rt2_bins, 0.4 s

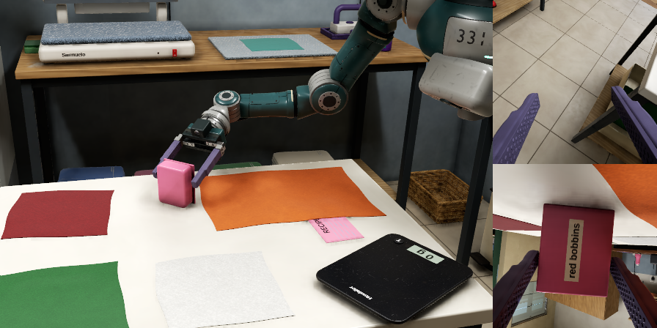R 349 -491 59, 92 7 -37, -8 100 0, 80. L 311 336 98, 70 -33 -63, -18 -94 30, 80. Camera 1247 196 578, -79 -46 -40, -51 86 2

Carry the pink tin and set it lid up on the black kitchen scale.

0 129 129 147 126 157 129 1 128 128 128 128 128 128 0
